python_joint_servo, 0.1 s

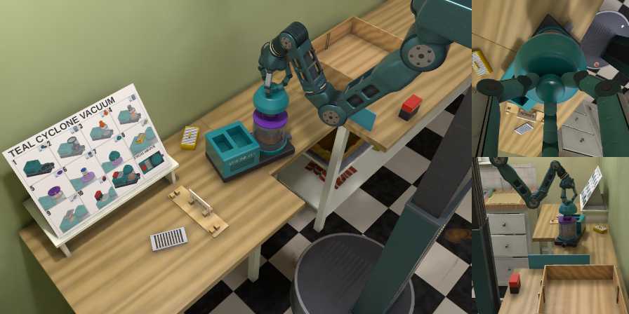R joints -16 26 124 -16 -111 -168, 481 87 1154, 1 -1 -100, -99 12 -1, 31, tips 0 -24 152, 21 12 152, -20 12 151. Torso joints 833. Base. Camera -229 982 2096, 46 -47 -75, -71 -70 0
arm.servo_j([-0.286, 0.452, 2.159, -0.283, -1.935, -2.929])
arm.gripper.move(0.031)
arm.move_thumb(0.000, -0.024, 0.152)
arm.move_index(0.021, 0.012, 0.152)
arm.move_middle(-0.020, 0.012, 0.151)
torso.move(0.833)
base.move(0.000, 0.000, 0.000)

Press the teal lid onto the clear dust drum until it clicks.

arm.servo_j([-0.291, 0.429, 2.168, -0.275, -1.925, -2.918])
arm.gripper.move(0.016)
arm.move_thumb(0.000, -0.007, 0.144)
arm.move_index(-0.002, -0.002, 0.139)
arm.move_middle(0.002, -0.001, 0.140)
